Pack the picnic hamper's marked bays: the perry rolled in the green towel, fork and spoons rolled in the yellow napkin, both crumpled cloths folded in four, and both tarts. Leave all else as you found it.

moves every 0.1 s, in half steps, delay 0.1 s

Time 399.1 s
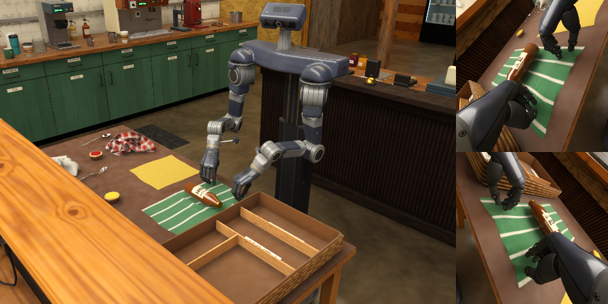C526 R484735656500600499479499402026t513526625i525568629m502566627r487566623l471568611e505705755 L517735624499600500597501523017t515464622i522430626m503435626r487432623l471431611e597707677

R496500499498510501500t501495500i497506498l501507499 L503498497501490502500t500510500i499497500r500494499l501494499
R496500501498508501500m501502499l501505499 L503500497501492502500i499500500
R498498501499508502500 L503500495501492502500t501501501
R498498499499508502500i499500500 L503500495500490500500
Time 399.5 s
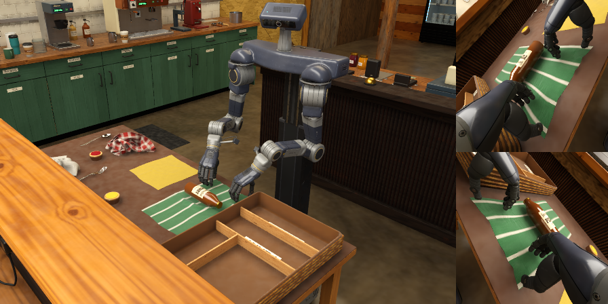C526 R483735656500600498472498404053t514512624i522580626m503580626r488581621l472582609e506705755 L517735623498600499596502529054t514488623i522419626m504420626r487419621l472418609e597706679

R498500499500508500500t501501501i499499500 L505500496500490500500
R500500500500506500500 Lt501499500i500501499
R501500502t501501500 L502500499
R501502502 Lt500499500
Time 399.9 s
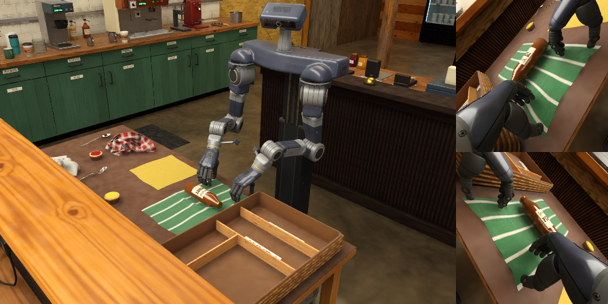C526 R483735655499600498467497406052t515513625i521580626m503581626r488581621l472583609e506705755 L517735622498600500594502535053t515488624i521420626m504420626r487419621l472418609e598706680

L500502500
R501502502
hold
R502502501 L502502501
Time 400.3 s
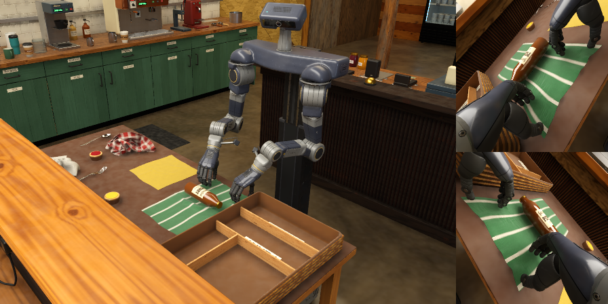C526 R482736656499600498467497406052t515513624i521580626m503581626r488581621l472583609e506705755 L517735622498600499594502535052t515487624i521420625m504420626r487419621l472418609e598706679

hold
R500504500 L501504502
R500506500 L501506502
R502508501 L502508501
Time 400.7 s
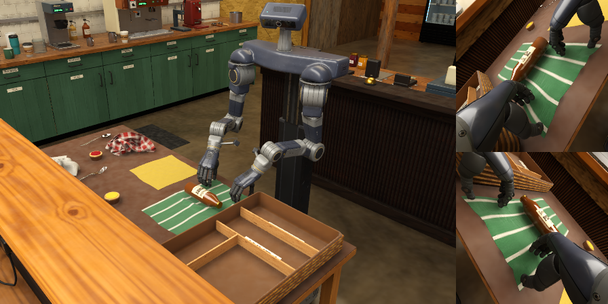C526 R482736656499600498467497406052t515513624i521580626m503581626r488581621l472583609e506705756 L517736622498600499594502535052t515487624i521420625m504420626r487419621l472418609e598706680

R502508501 L502508501
hold
hold
R500508500t501499501 L500508500
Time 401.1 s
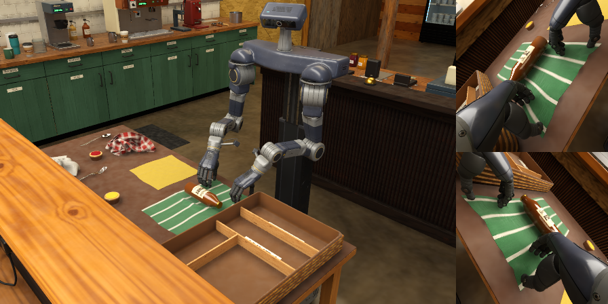C526 R483737656499600498467497406051t514514624i521580626m503581626r488581621l472583609e506705755 L517737622498600499594502535051t515486624i521420625m504420626r487419621l472418609e598706680

hold
Rt501503501i500496500m501496500r500497500l500496500 Lt500497500i500503500m500504499r500503500l500503500
R500508500t501511500i500488499m501487499r500488500l500487500 L500508500t500488500i500512500m500513499r500512500l500511500
R499508496t501512500i500487500l500487500 L498506499i500512500l500512500
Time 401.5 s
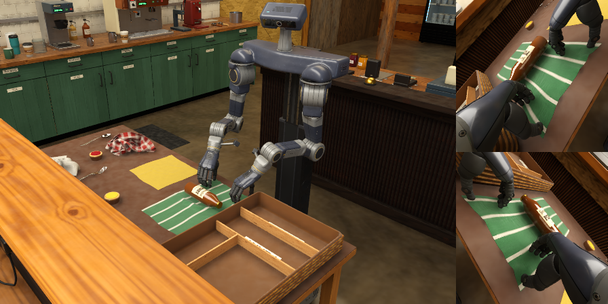C526 R483737656499600498467498406050t514514624i521579626m504580626r488581621l472582609e506705755 L517737622498600499594502535051t515486624i521420625m504421626r487420621l472418609e598706680

R498508492t501512500i500494500m500494500r500490500l500495500 L493506498t501488500i500507500m500505500r500507500l500505500
R495510491t501501500r500494500l500495500 L493508496t501498500m500501500r500505500l501505500
R496510493t502510498i500494499m500496500r500493500l500494500 L493508496t502487497i500507498m500504499r500506500l500506500
R496510493t503524493i499486496m500492497r500494500l500493500 L493508498t500499500i500502500m500502500r500502500l500502500
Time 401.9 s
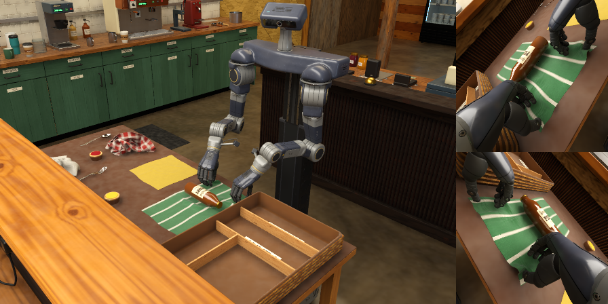C526 R482737654499600498467498406034t514520625i521568626m504569626r488566621l472569609e508706753 L516737622498600499594502535032t515478624i521432625m504431625r487432621l472430609e597706678

R496508493t504536487i499481493m500489496 L493506498t500497501m500502501
R498506492t503526490i499486495m500492497r500497500l500496500 L493506498t501496500i500501500m500501500r500503500l500502500
R498502494t499484506i501512504m500506503r500505500l500505500 L495506497t502479494i499510497m501506498l500504500
R498500494t499480507i501514504m500509504 L495508497t503468488i499516495m501509497r500505500l500505500
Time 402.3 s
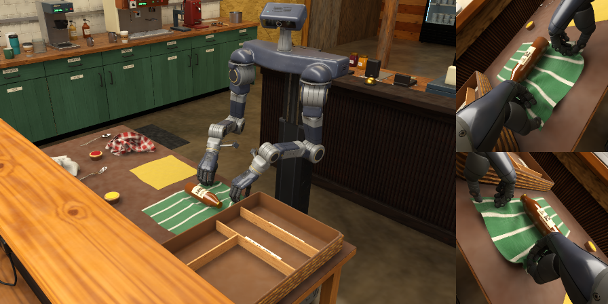C526 R482738653499600498467498406000t516543618i521556622m504559622r488561621l472563609e508706752 L515737621498600499594502535026t515475624i521434625m504434625r487434621l472432609e597707676

Rt499478506i501515504m500509503 Lt502480493i500511497m500506498l500504500
Rt499484503i500510501 Lt500497500i500503500m500502500r500504500l500504500
Rt499486502i500501500m499500500 Lt500502502i500501501m500499502r500504500l501503500
Ri500496499m500498499 Lt499504502i500500501l501503500
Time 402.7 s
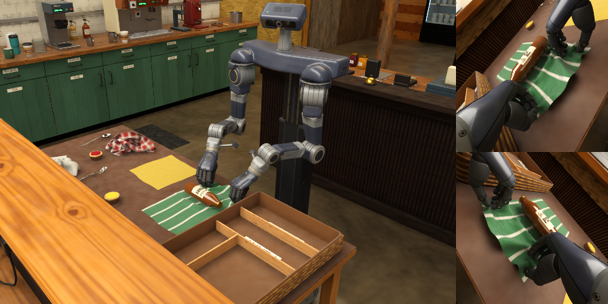C526 R481737652499600497467497406026t515529624i521571626m504569626r488567621l472569609e510707751 L514737620498600499594502535000t516457620i521443623m504441623r487440622l472438609e597707676

Lt499505502m500500501r500503500l500503500
Lt499505502i500499501r500503500l500503500
Lt500505502i500498501
Rt500492501i500499500 Lt500505502
Rt500493501 Lm500499501
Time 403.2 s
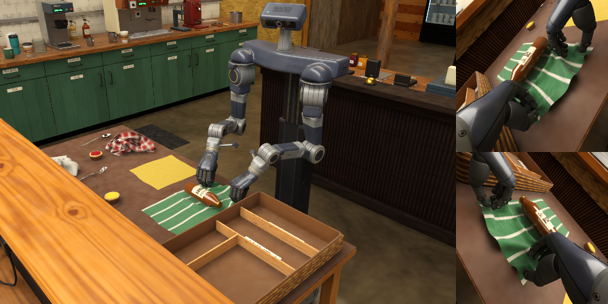C526 R481737652499600497467497406026t515525625i521567625m504567625r488567621l472569609e510707750 L514737620497600499594503535004t515462622i521443624m504442624r487445622l473443609e597707676

Li500498501l500501500
Lt500505502
Rt500500501i500497500m500497500r500497500l500497500 Lr500501500
Rt500505500i500495500m500496500r500495500l500495500 Lr500499500l500499500
Rt500506500m500496500 Li500498501m500498501r500496500l500495500
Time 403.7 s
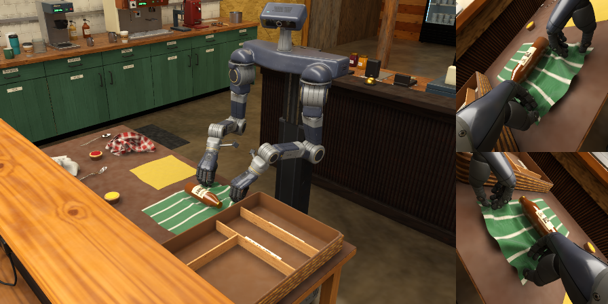C526 R481737652499600498467497406022t515527625i521563625m504564625r488564622l472566609e510707750 L514737621497600499594503535006t515462623i521442625m504441625r487446621l472444609e597707676

Rt501506499i500498500m500499500r500495500l500495500 L501506502500500500500i500497501r500493500l500494500
R500510500t501516496i499494498m500497499r500495500l500495500 Lt500505501l500494500
Rt502524492i499489496m500495498l500496500 Lt500506501i500497500m499498500
Rm500495498 Lt500506501i501497500
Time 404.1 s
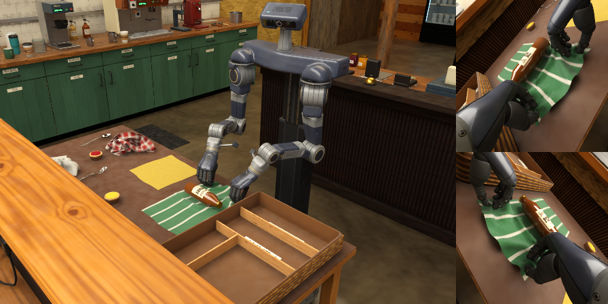C526 R482737653499600498467498406007t515537623i521558624m504561624r488559622l472561609e510707751 L514737621497600499594503535008t515463623i521441625m504440625r487439621l472437610e597707676

Rt500492502i500504501m500502501 Lt500507502
Rt500496501i500502501m500502501r500499500l500499500 Lt500507502i500498501
Rt500501500i500499500m500501501 Lt500507502
Rt500501500i500499500l500499500 L505508503t500508502
hold
Rt500498501i500500501r500499500l500499500 Lt500508502
